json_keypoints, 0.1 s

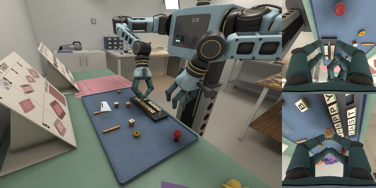R 373 25 101, 16 40 -90, -94 33 -2, 13, tips 19 -14 130, 19 15 130, -19 6 127, -19 -4 127. L 322 184 143, 0 -34 -94, 100 0 0, 31, tips 18 23 131, 19 -24 132, -19 -23 131, -19 23 131. Base. Camera 671 471 374, -49 -75 -44, -85 52 6
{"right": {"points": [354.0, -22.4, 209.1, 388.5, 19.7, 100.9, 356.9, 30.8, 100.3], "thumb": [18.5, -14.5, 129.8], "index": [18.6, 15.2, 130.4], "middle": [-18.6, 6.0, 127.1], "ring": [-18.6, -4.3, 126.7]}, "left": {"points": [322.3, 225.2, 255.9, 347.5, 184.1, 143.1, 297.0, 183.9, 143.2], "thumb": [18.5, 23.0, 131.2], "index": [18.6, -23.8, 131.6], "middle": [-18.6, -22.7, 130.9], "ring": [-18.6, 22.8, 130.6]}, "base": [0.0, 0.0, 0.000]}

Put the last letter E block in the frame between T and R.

{"right": {"points": [310.9, -55.0, 197.0, 321.7, -4.4, 88.3, 301.7, -4.3, 88.2], "thumb": [18.5, 4.6, 120.8], "index": [18.6, -14.8, 113.4], "middle": [-18.6, -13.1, 116.0], "ring": [-18.6, 13.7, 115.7]}, "left": {"points": [322.1, 224.9, 255.7, 347.2, 183.9, 142.9, 296.9, 183.8, 143.0], "thumb": [18.5, 22.8, 131.2], "index": [18.6, -23.6, 131.6], "middle": [-18.6, -23.0, 131.0], "ring": [-18.6, 23.0, 130.7]}, "base": [-0.1, -0.1, 0.000]}
